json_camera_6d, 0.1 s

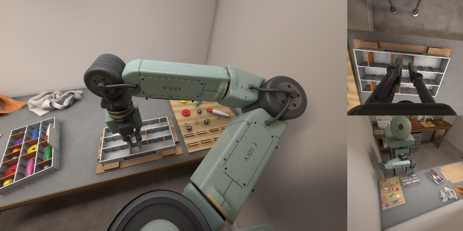R -134 89 445, 0 69 72, -94 24 -23, 16. Base. Head -14 46. Camera 1261, 0 -69 -72
{"arm": {"position": [-0.134, 0.089, 0.445], "rotation": [0.335, 0.680, -0.652, -0.942, 0.242, -0.233], "gripper": 0.016}, "base": [0.000, 0.000, 0.000], "head": [-0.245, 0.803]}

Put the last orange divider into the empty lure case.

{"arm": {"position": [-0.079, 0.080, 0.450], "rotation": [0.530, 0.613, -0.586, -0.848, 0.381, -0.368], "gripper": 0.016}, "base": [0.000, 0.000, 0.000], "head": [-0.244, 0.803]}
